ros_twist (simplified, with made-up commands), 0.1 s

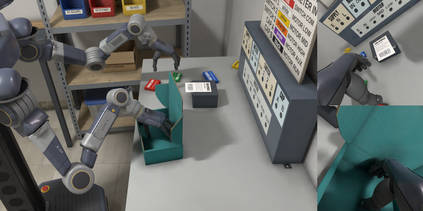R 533 -171 830, 13 -4 -99, 96 -26 13, 70, tips 15 4 124, 21 89 125, 4 89 126, -12 90 122, -28 92 108. L 644 109 953, 0 0 -100, -99 16 0, 80, tips 15 1 124, 21 -94 125, 3 -95 125, -13 -95 121, -27 -96 107. Base. Camera 340 -991 1614, 18 77 -61, 96 -26 -4

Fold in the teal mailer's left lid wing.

right_twist: {linear: {x: -0.013, y: 0.005, z: 0.059}, angular: {x: 0.00, y: 0.00, z: 0.00}}
right_gripper: {position: 0.069}
right_thumb: {thumb_x: 0.000, thumb_y: 0.000, thumb_z: 0.000}
right_index: {index_x: 0.000, index_y: 0.000, index_z: 0.000}
right_middle: {middle_x: 0.000, middle_y: 0.000, middle_z: 0.000}
right_ring: {ring_x: 0.000, ring_y: 0.000, ring_z: 0.000}
right_little: {little_x: 0.000, little_y: 0.000, little_z: 0.000}
left_twist: {linear: {x: 0.000, y: 0.011, z: -0.003}, angular: {x: 0.04, y: 0.05, z: 0.00}}
left_gripper: {position: 0.080}
left_thumb: {thumb_x: 0.000, thumb_y: 0.000, thumb_z: 0.000}
left_index: {index_x: 0.000, index_y: 0.000, index_z: 0.000}
left_middle: {middle_x: 0.000, middle_y: 0.000, middle_z: 0.000}
left_ring: {ring_x: 0.000, ring_y: 0.000, ring_z: 0.000}
left_little: {little_x: 0.000, little_y: 0.000, little_z: 0.000}
cmd_vel: {linear: {x: 0.000, y: 0.000}, angular: {z: 0.00}}
